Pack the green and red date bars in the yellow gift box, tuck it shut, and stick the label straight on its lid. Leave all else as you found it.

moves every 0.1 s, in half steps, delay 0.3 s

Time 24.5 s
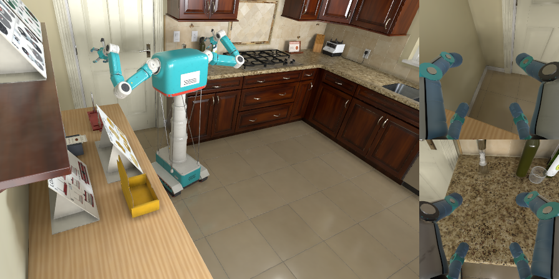C534 R504669927454559566582557505090t500449623i552500623m500552623r448500623e572685861 L309663735429544555530447580090t500552623i552500624m500448624r448500624e371691662

B509507493
R504496493
hold
hold
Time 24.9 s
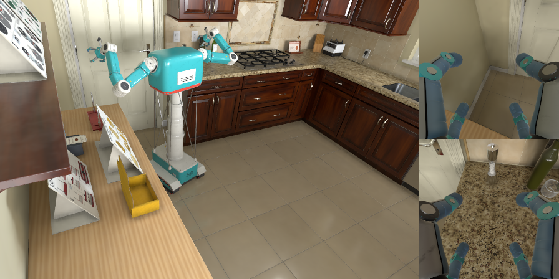C534 R494669935452559565582557508090t500449623i552500623m500552623r448500623e564686871 L304663738428544553527447581090t500552623i552500624m500448624r448500624e369691666

hold
hold
hold
L480522468501488498500 B500500500
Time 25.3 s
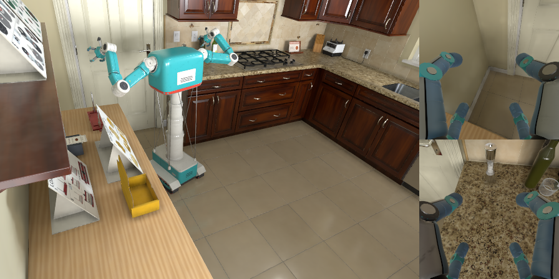C534 R495668934453559566582557507090t500449623i552500623m500552623r448500623e565686869 L304663739428544554528447580090t500552623i552500624m500448624r448500624e367691666

L459546435499476496500
L455554422500472494500
L454554425500472494500
L453554427500472494500
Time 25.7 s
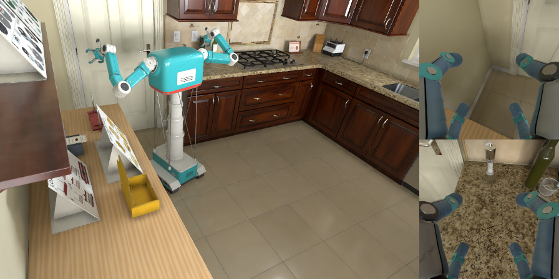C534 R496669933453559566582557507090t500449623i552500623m500552623r448500623e565686869 L300668731424545547520447582090t500552623i552500624m500448624r448500624e371695666

L454554425502472494500
L454554423502470494500
L454554425502470494500
L453552427502472494500
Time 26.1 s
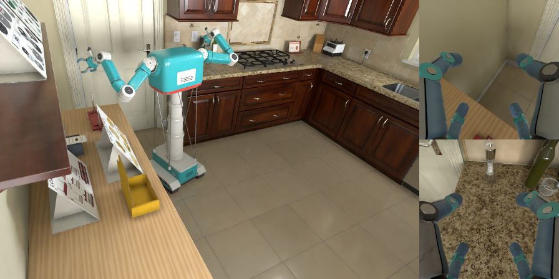C534 R496669934453559566582557507090t500449623i552500623m500552623r448500623e565686869 L289680715418549531500446584090t500552623i552500624m500448624r448500624e377701666

L452552425502472494500
L452554425502470494500
L454554425501470496500
L453552427503472497500
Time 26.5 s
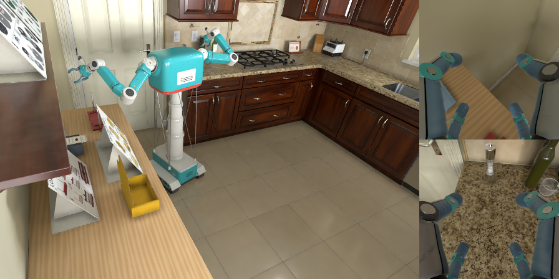C534 R495668934453559566582557507090t500449623i552500623m500552623r448500623e565686869 L278693698416552514479445581090t500552623i552500624m500448624r448500624e379704667

L454552425503472495500
L454552425502472494500
L452554425503470497500
L453552427503470497500
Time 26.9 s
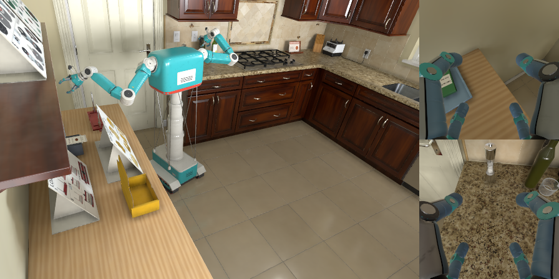C534 R495668934453559566582557507090t500449623i552500623m500552623r448500623e565686869 L268705681417555497460444573090t500552623i552500624m500448624r448500624e375707669

L453552427503472497500
L453552427503472497500
L454554425503472497500
L452552425503470497500
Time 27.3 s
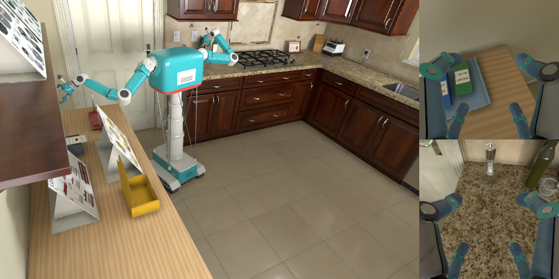C534 R495668934453559566582557507090t500449623i552500623m500552623r448500623e565686869 L257717664421558480444444561090t500552623i552500624m500448624r448500624e367709673

L454548432505472497500
L472528459502484499500
hold
L501496498
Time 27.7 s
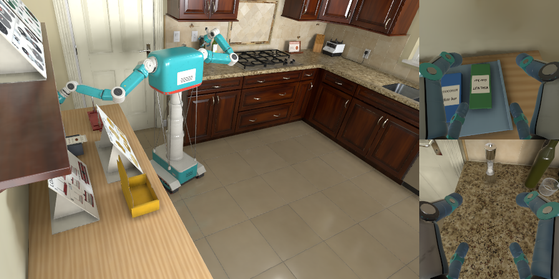C534 R495668934453559566582557507090t500449623i552500623m500552623r448500623e565686869 L246730647429561466430444546090t500552623i552500624m500448624r448500624e355707679

hold
L500498500
L498502499
L485524486502502501500
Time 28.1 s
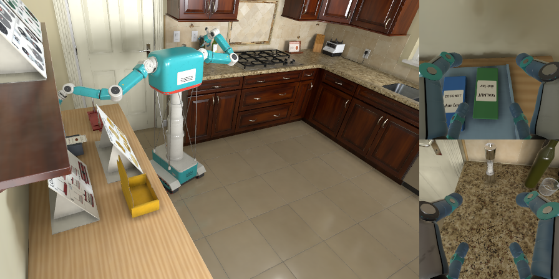C534 R496668934453559566582557507090t500449623i552500623m500552623r448500623e565686869 L246731645429561465430445544090t500552623i552500624m500448624r448500624e353707680

L469548475502504501500
L471554478500504500500
L483546485
L496536493500502500500
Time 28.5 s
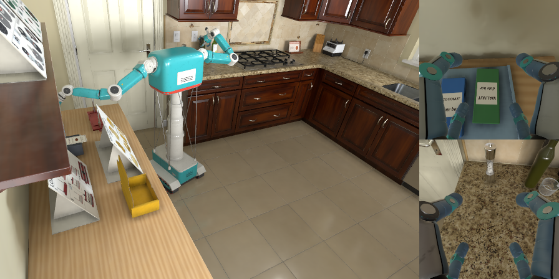C534 R496668934453559566582557507090t500449623i552500623m500552623r448500623e565686869 L242737642429562466430444545090t500552623i552500624m500448624r448500624e349706683

L501530498t500495500i497500500m500503500r503500500
L500522500t500487500i489500500m500511500r511500500
L502514501m500511500
L501510498t500491500i489500500m500510500r511500500
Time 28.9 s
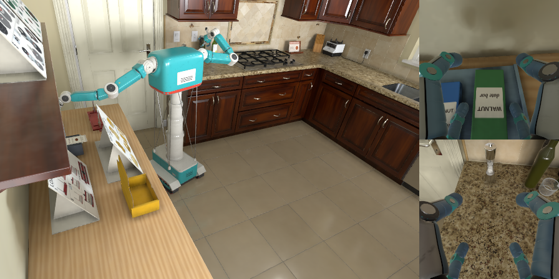C534 R496668934453559566582557507090t500449623i552500623m500552623r448500623e565686869 L240745640428561467431444546088t500551623i551500624m500450624r449500624e344706687

L500502500500500500500t500496500i495500500m500500499r500500499
L500502500t500500499i498500499m500501499r501500499
L500504500t500497499i495500499m500507499r506500499
L500504500t500493499i489500498m500514498r513500498
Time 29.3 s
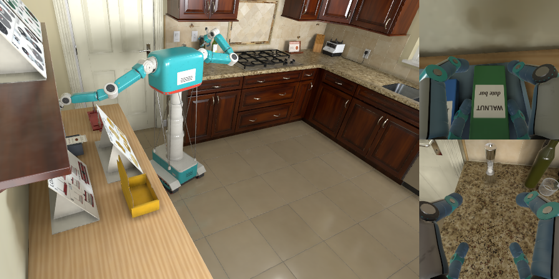C534 R496668934453559566582557507090t500449623i552500623m500552623r448500623e565686869 L240747640429562467431444546067t500538623i540500624m500458624r457500624e343706688

L502506501t500489498i484500496m500520496r519500497
Lt500491498
Lt500505501i506500501m500504500r505500500
Li511500503m500505500r506500500
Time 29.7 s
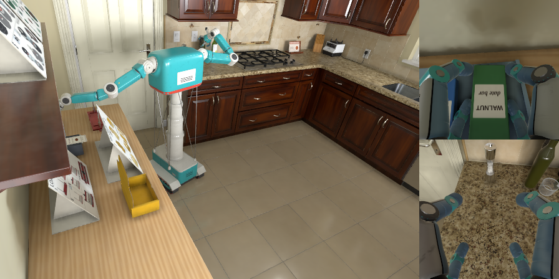C534 R496669934453559566582557507090t500449623i552500623m500552623r448500623e565686869 L240748641428562467431444546059t500532622i531500622m500459623r459500623e343706688

hold
L501502498m500507500r508500500
L501488498m500508499r509500500
L500470500m500509499r510500500
